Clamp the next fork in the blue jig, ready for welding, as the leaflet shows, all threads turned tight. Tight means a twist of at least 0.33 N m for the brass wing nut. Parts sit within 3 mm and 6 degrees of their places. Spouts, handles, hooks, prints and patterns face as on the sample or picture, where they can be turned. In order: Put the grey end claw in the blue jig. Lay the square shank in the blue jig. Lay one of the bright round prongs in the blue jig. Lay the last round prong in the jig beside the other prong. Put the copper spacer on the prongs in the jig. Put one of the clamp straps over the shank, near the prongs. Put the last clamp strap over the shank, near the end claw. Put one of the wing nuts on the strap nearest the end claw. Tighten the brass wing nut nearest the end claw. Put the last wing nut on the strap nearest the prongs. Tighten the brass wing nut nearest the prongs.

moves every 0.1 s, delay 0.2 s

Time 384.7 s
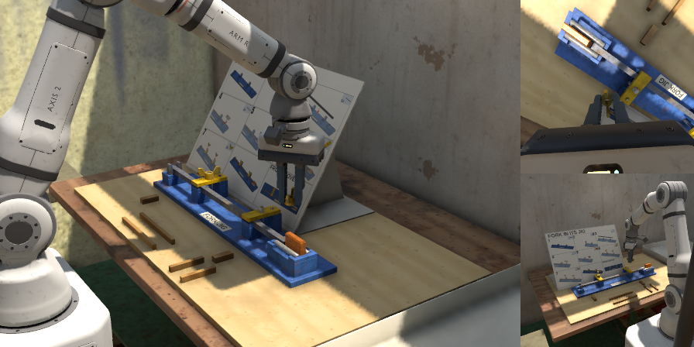C521 R509634556500600500405500531018e437527523

R483506505
R493505502
hold
hold
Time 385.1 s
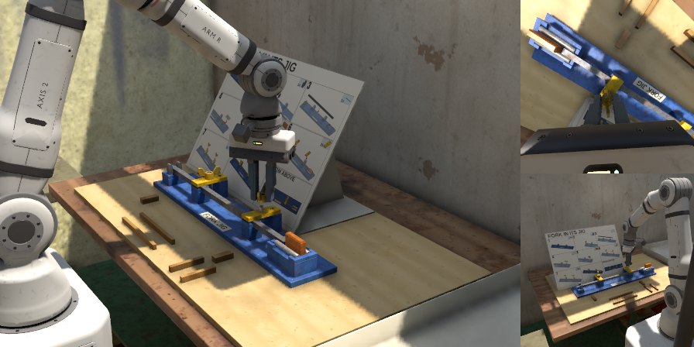C521 R500635558500600500405500531018e432525523

R500500500
hold
R500502500
R500505500
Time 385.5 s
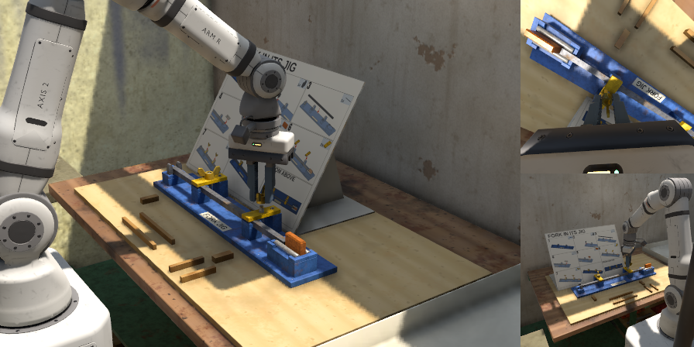C521 R500635558500600500405500531018e432525523

R500509500
R500511500
R500509500
hold
